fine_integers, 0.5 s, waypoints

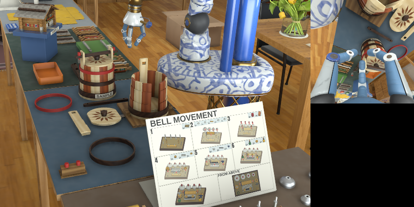R 352 49 267, 7 -7 -100, 95 30 5, 28, tips 0 -22 147, 19 11 147, -19 11 146. Base. Camera 341 1925 899, -5 -89 -44, -100 4 4
35219,4917,26651,18067,24476,-125,2830,0,-2173,14657,1927,1135,14695,-1940,1113,14647,0,0,0

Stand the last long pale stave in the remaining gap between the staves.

38159,8807,24996,15802,26043,-186,5959,0,-4005,14662,3497,2030,14696,-3498,2005,14647,3,-7,-4
